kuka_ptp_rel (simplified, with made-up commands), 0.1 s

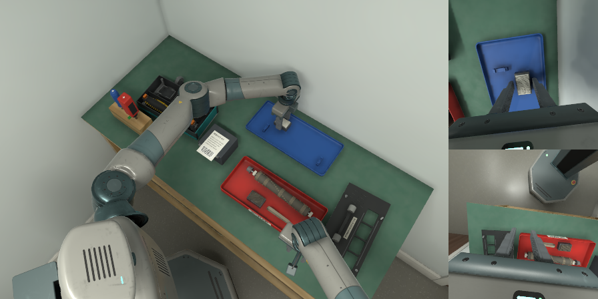R joints 105 21 -108 115 -83 73 -119, 504 -41 183, 0 0 -100, -50 86 0, 40. L joints 68 45 -71 60 75 -85 -45, 712 479 32, 0 0 -100, 85 52 0, 51. Torso joints 749. Base. Camera 299 -163 1297, 10 44 -89, 93 -35 -7

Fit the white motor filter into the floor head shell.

L: GRIP(35.1)
